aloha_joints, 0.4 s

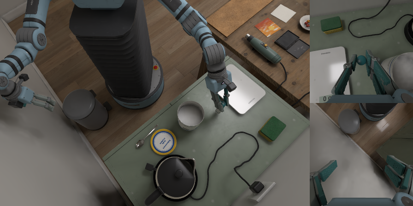R joints 70 0 45 0 -115 0, 553 -212 130, 0 0 -100, 0 100 0, 120. L joints 36 49 77 31 -87 -159, 490 563 113, 43 30 -85, 57 -82 0, 24. Torso joints 291. Camera 796 378 874, -36 -11 -93, -9 99 -8
[0.624, 0.851, 1.347, 0.534, -1.522, -2.771, 0.20, 1.218, 0.000, 0.792, 0.001, -2.011, 0.001, 1.00, 0.291]

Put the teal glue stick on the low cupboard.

[0.586, 0.842, 1.333, 0.532, -1.473, -2.766, 0.16, 1.218, 0.000, 0.791, 0.000, -2.010, 0.001, 1.00, 0.291]
